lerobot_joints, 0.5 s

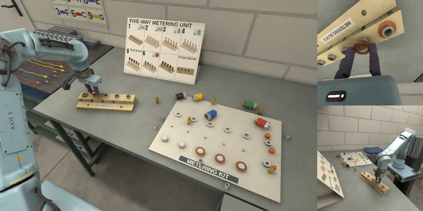R joints -45 42 -26 86 2 66 -4, 564 278 74, 1 0 -100, 0 100 0, 33. Torso joints 446. Base. Camera 118 -313 599, 63 33 -70, 42 -91 -5
{"j1.pos": -44.8, "j2.pos": 42.2, "j3.pos": -25.9, "j4.pos": 86.0, "j5.pos": 2.4, "j6.pos": 65.8, "j7.pos": -4.4, "grip.pos": 46, "t1.pos": 445.7, "forward.pos": 0.0, "left.pos": 0.0, "turn_left.pos": 0.0}

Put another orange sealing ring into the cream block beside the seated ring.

{"j1.pos": -44.5, "j2.pos": 42.7, "j3.pos": -25.5, "j4.pos": 86.1, "j5.pos": 3.2, "j6.pos": 64.9, "j7.pos": -4.4, "grip.pos": 42, "t1.pos": 445.7, "forward.pos": 0.0, "left.pos": 0.1, "turn_left.pos": 0.0}
